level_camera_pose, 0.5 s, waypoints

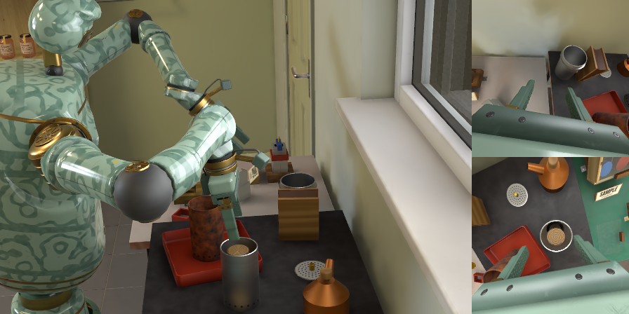R -38 702 1280, 16 99 -1, -6 0 -100, 89. L -22 698 1685, 69 71 -14, -20 0 -98, 61. Base. Camera 885, -2 40 92, 100 5 0
R491675570516599499494500400089 L495675671569571486480500402061 B500500500

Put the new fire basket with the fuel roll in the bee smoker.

R492678566517599498494499400089
